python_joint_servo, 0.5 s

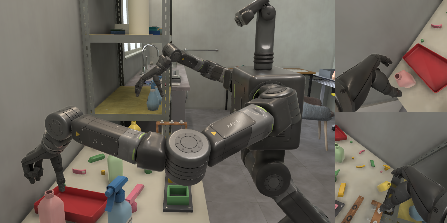R joints 95 77 -70 121 -103 82 -136, 426 -331 297, 0 0 -100, 100 0 0, 96, tips 15 -12 123, 21 106 124, 4 106 125, -13 107 122, -28 104 102. L joints 76 38 -59 61 73 -65 -8, 660 281 168, 1 0 -100, -91 42 -1, 88, tips 15 5 125, 24 -99 126, 6 -98 125, -10 -40 66, -21 -39 60. Torso joints 296. Base. Camera 310 973 564, 2 -96 -26, -100 -2 0
right.servo_j([1.665, 1.345, -1.225, 2.112, -1.798, 1.439, -2.382])
right.gripper.move(0.096)
right.move_thumb(0.015, -0.012, 0.123)
right.move_index(0.021, 0.106, 0.124)
right.move_middle(0.004, 0.106, 0.125)
right.move_ring(-0.013, 0.107, 0.122)
right.move_little(-0.028, 0.104, 0.102)
left.servo_j([1.320, 0.659, -1.022, 1.069, 1.269, -1.126, -0.139])
left.gripper.move(0.088)
left.move_thumb(0.015, 0.005, 0.125)
left.move_index(0.024, -0.099, 0.126)
left.move_middle(0.006, -0.098, 0.125)
left.move_ring(-0.010, -0.040, 0.066)
left.move_little(-0.021, -0.039, 0.060)
torso.move(0.296)
base.move(0.000, 0.000, 0.000)

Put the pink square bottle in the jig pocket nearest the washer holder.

right.servo_j([1.665, 1.345, -1.225, 2.113, -1.798, 1.439, -2.382])
left.servo_j([1.320, 0.659, -1.022, 1.071, 1.268, -1.126, -0.138])
left.move_thumb(0.015, 0.005, 0.124)
left.move_index(0.024, -0.098, 0.125)
left.move_ring(-0.010, -0.041, 0.066)
base.move(0.001, 0.000, 0.000)
